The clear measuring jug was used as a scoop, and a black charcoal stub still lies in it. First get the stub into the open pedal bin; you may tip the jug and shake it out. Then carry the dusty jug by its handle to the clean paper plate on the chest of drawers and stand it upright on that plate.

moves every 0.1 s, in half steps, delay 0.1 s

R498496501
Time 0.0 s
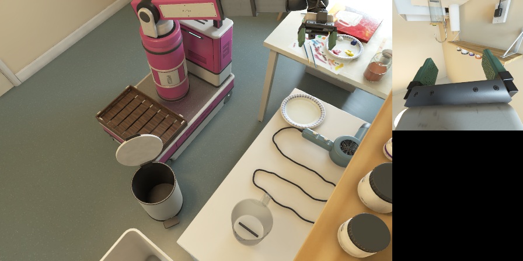C558 R589683444486528405599513489094e573675500

R495498495499502496500
R490498488497506490500
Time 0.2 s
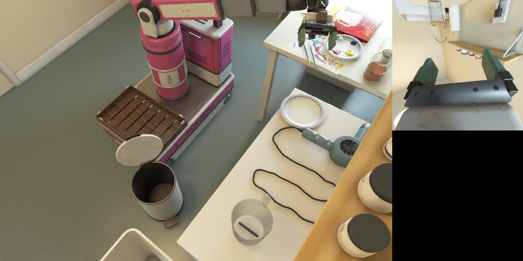C558 R589683444486528405599513489094e573675500

R487502477493512483500
R483504467492516477500
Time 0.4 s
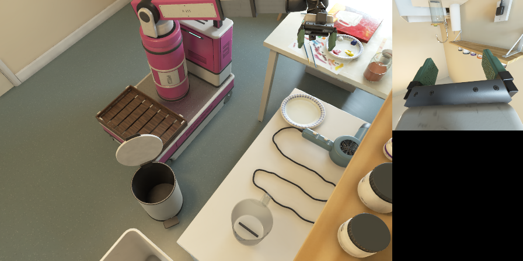C558 R588683442485527405599509486094e573675499

R479506460491518474500
R476506457488520470500
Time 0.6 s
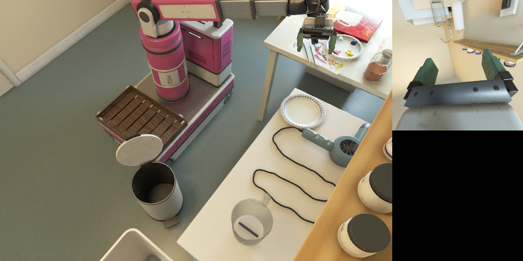C558 R587684438481526405598500480094e574676496

R477506454487522468500
R476506453487522468500
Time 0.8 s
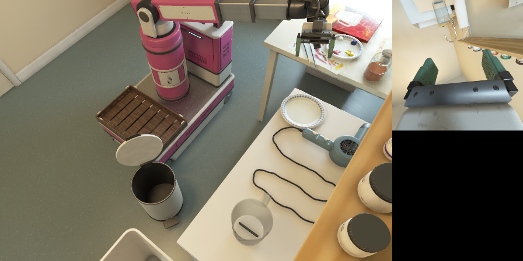C558 R585685434477524406596489474094e573678492

R476506453489522468500
R477508454489522468500
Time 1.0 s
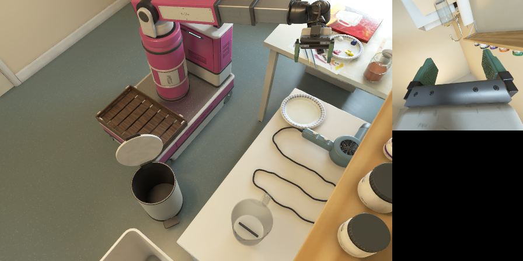C558 R583686429472522407592477467094e574679488

R475508455487524468500
R475508455487522468500
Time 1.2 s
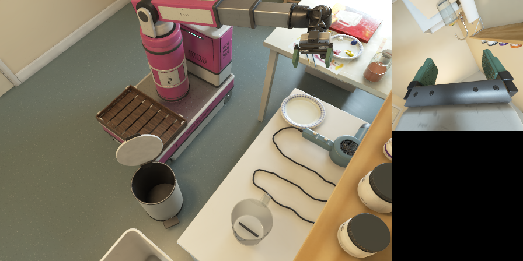C558 R580687424468522408586465461094e574680483

R478508456487522468500
R477508454489522468500
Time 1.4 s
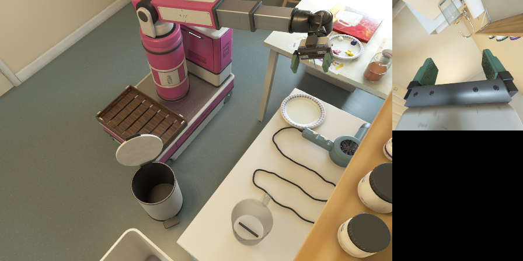C558 R578688420463522410578454457094e575682478

R477508454489522468500
R475508455489522468500
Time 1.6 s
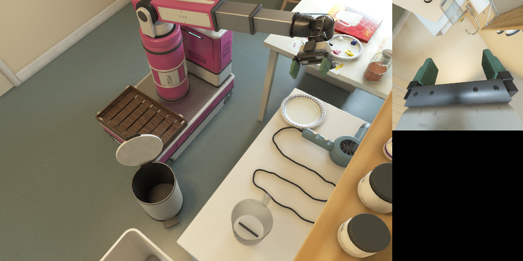C558 R576689415458523412569444453094e575682473

R475508455487522468500
R478508456487522468500
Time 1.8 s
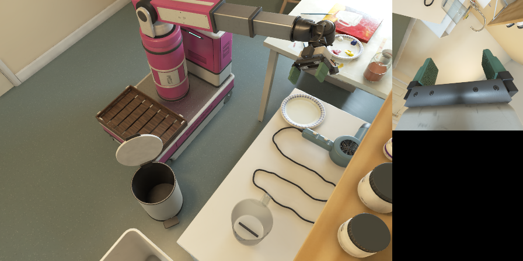C558 R574691410454524414558435451094e575683467

R478508456489522468500
R477508454489522468500
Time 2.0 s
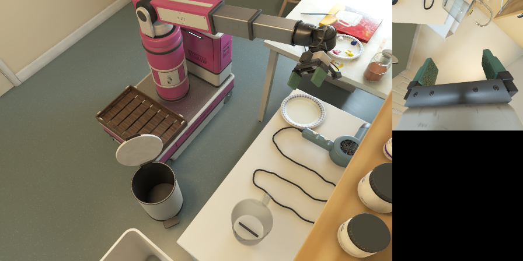C558 R572692406451526417546427450094e575683462

R477510454489522468500
R477510454488522470500
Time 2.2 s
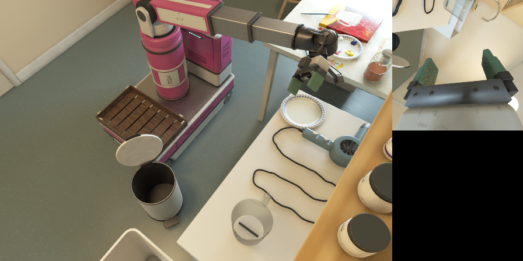C558 R570693401447528420534420450094e575683457

R478510456488522470500
R478510456487522468500
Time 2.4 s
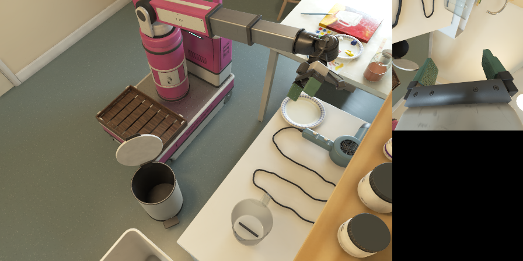C558 R568694397444531423521415451094e574683451

R477510454489522468500
R479508456489522468500
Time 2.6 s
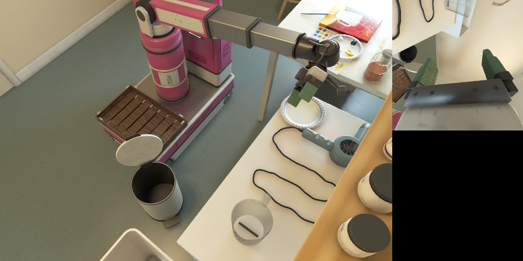C558 R566696392442534426508412454094e574683446

R479508456489522468500
R479510456487522468500
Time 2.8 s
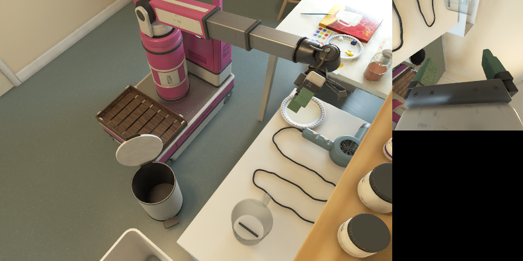C558 R564697388440537429494410457094e573682440

R479510456487522468500
R477510454487524468500
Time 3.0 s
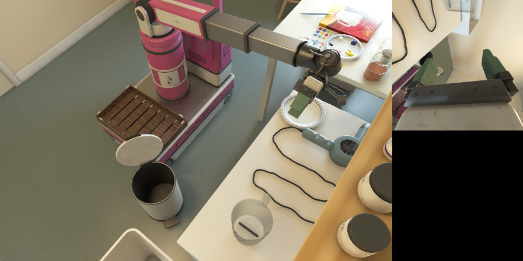C558 R562698383439541432481409462094e572682435

R479508456489524468500
R479508456490522470500
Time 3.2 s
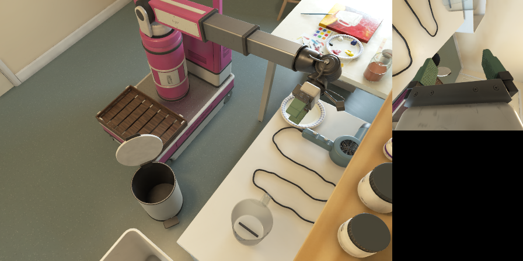C558 R560700379439545435468411469094e571681429

R480508458490522470500
R480510458490524470500
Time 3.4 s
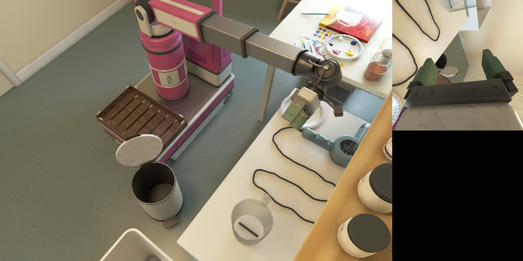C558 R558701374439549438456414475094e570680423

R481510455490524470500
R482508457490524470500
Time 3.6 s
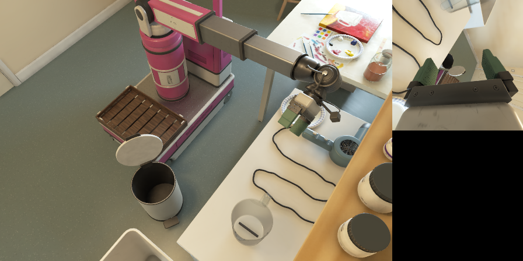C558 R556702370439554441445418482094e568680418

R482508457490524470500
R480508458490524470500
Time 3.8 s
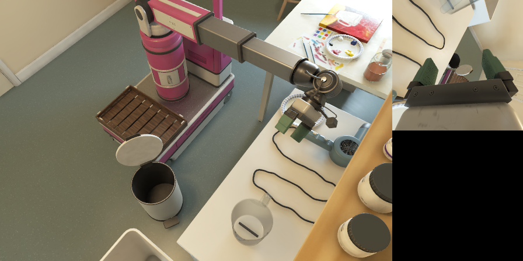C558 R555703365440558444436424490094e567679412

R482508459490524470500
R482506459491526469500
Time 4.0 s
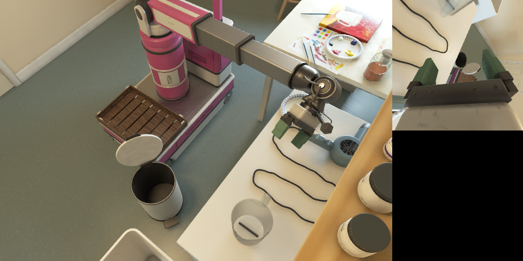C558 R553705361442562447428431498094e565678407

R484506459491526469500
R484506459491526469500
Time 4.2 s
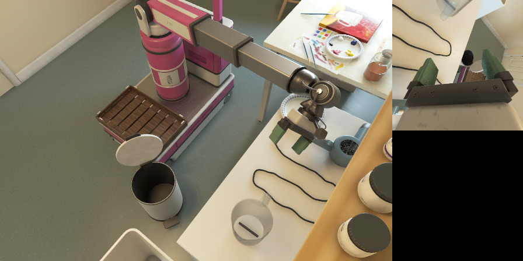C558 R551706357444567451421439508094e562677401

R482506459492526471500
R484506459492526471500
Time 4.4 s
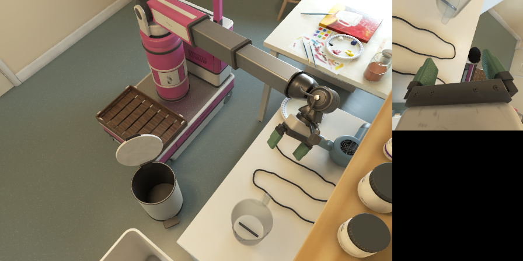C558 R550707353447571453416449517094e560676396

R484506459492526471500
R484504459492528471500
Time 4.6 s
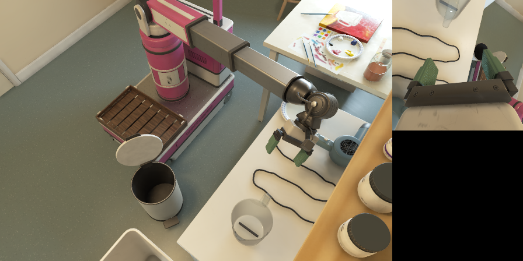C558 R549708348450575456413458526094e558675391

R485504461494528471500
R485504461494526471500
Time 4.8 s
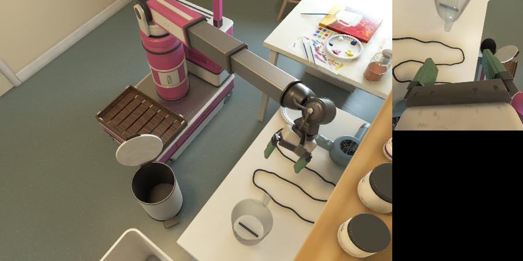C558 R547708344454579459412467536094e555674386

R484504459494526471500
R487504460492526471500
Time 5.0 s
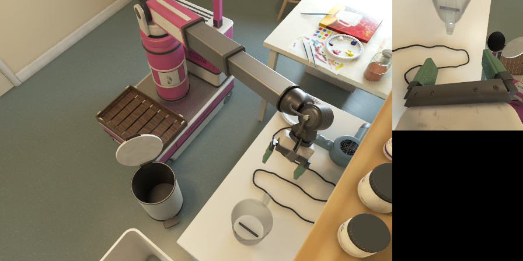C558 R546709340459582461413477544094e552673381

R487504462493526473500
R487502466495524474500
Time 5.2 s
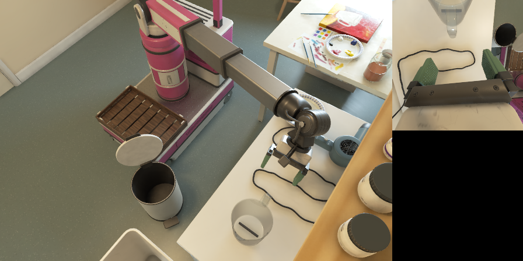C558 R545710336464585463416487553094e549672376

R490500472497518480500
R492500479496512487500
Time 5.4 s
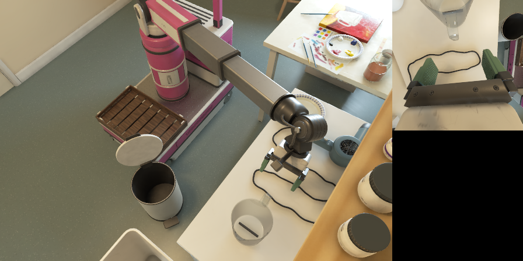C558 R544711333468588464420495560094e546672372

R495500489497508490500
hold
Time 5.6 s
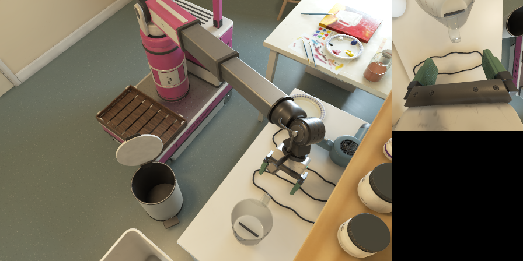C558 R543711331470589464422499563094e544671370

hold
hold
